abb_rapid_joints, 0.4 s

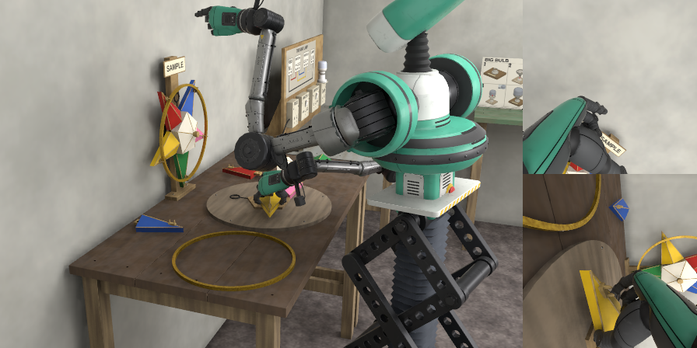R joints 33 5 -68 98 -22 -86 16, 446 61 53, 40 -51 -76, 79 61 0, 36, tips 15 12 124, 15 82 125, 6 45 63, -10 43 56, -22 42 51. L joints 64 18 -12 120 12 -88 100, 555 158 610, 77 -63 -13, -64 -76 -10, 72, tips 15 12 123, 15 -106 124, 6 -44 74, -10 -40 66, -21 -39 60. Torso joints 297. Base. Camera -601 1357 720, 61 -73 -33, -77 -64 0
T_ROB_R: MoveAbsJ [32.6,5.0,-68.5,97.5,-21.6,-86.1,16.3], vmax, fine, tool0;
T_ROB_R: g_MoveTo 36.4;
T_ROB_R: Set_thumb [14.7,11.8,124.4];
T_ROB_R: Set_index [15.0,81.6,125.4];
T_ROB_R: Set_middle [6.4,44.7,62.7];
T_ROB_R: Set_ring [-10.3,43.0,56.1];
T_ROB_R: Set_little [-22.1,42.1,50.7];
T_ROB_L: MoveAbsJ [64.0,17.7,-12.0,119.9,12.0,-88.1,99.6], vmax, fine, tool0;
T_ROB_L: g_MoveTo 71.8;
T_ROB_L: Set_thumb [15.1,12.2,123.0];
T_ROB_L: Set_index [15.3,-105.6,123.7];
T_ROB_L: Set_middle [6.0,-43.6,74.2];
T_ROB_L: Set_ring [-10.0,-40.1,66.4];
T_ROB_L: Set_little [-21.0,-38.6,59.7];
Set_torso [296.8];
Set_base [0.0,0.0,0.0];

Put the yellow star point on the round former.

T_ROB_R: MoveAbsJ [32.4,4.1,-68.7,96.4,-21.8,-85.2,17.0], vmax, fine, tool0;
T_ROB_R: g_MoveTo 21.2;
T_ROB_R: Set_thumb [15.0,23.7,123.4];
T_ROB_R: Set_index [15.8,70.0,124.4];
T_ROB_R: Set_middle [6.4,44.8,62.6];
T_ROB_R: Set_ring [-10.7,42.4,55.9];
T_ROB_R: Set_little [-21.7,42.1,50.6];
T_ROB_L: g_MoveTo 71.6;
T_ROB_L: Set_thumb [15.0,12.0,123.1];
T_ROB_L: Set_index [15.6,-105.6,124.2];
T_ROB_L: Set_ring [-10.1,-40.3,66.3];
T_ROB_L: Set_little [-20.7,-38.5,59.7];
Set_base [0.0,0.1,0.0];
